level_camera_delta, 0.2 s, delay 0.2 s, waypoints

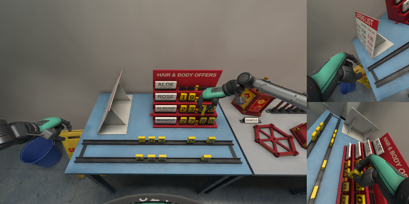R 264 488 427, -1 100 0, -92 -1 40, 7, tips 15 35 124, 24 57 125, 6 58 125, -10 43 56, -22 41 51. L -378 482 263, 0 100 0, 0 0 -100, 5, tips 15 -39 124, 21 -82 125, 6 -37 72, -10 -40 66, -22 -39 60. Base. Head 0 46. Camera 668, 0 72 69, 100 0 0

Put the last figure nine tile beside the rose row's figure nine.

R515488554501561500493t501512496i498494498m499493497r500499500l501499501 L501500500501500500499t500499499i500500500m500500500r500499499l500500500 B500499500
